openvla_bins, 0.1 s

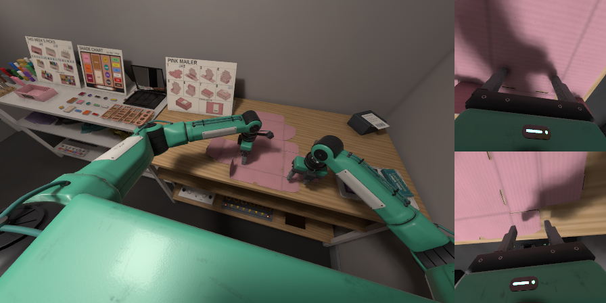R 296 118 663, -9 61 79, 96 26 -8, 60. L 94 13 787, 0 62 78, -27 75 -60, 99. Base. Camera 639, 0 -62 -78

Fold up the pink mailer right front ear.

127 132 132 128 131 128 139 128 128 128 128 128 128 231 128 128 128
